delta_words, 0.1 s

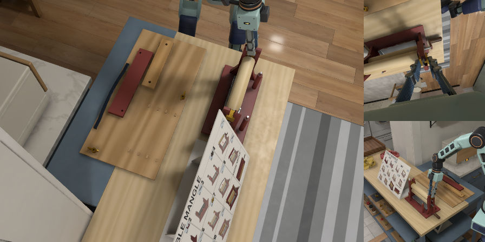R 283 912 693, 26 96 -8, 33 -1 95, 26. Base. Camera 1108, 5 91 41, 100 -5 0

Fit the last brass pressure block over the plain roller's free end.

R down 10 tipaway 0 close 11 B500500500
